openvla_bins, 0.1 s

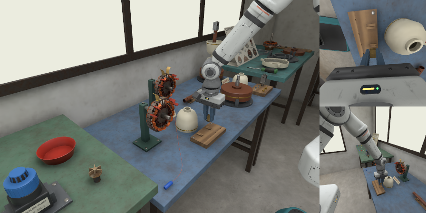R 212 48 885, 8 85 53, -73 -31 61, 17. Base. Camera 1267, -2 -88 -47

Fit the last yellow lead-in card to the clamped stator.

124 113 117 126 127 129 32 128 128 128
